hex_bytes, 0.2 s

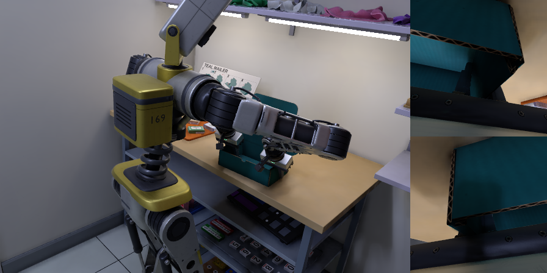R 338 638 1147, 33 86 40, -77 0 64, 9. L 169 629 1293, 31 88 37, -77 0 64, 23. Base. Camera 660, 3 40 92, 100 -8 0

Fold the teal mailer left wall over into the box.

800800800800800800FFF80483C80F80380B7FCE29800800800
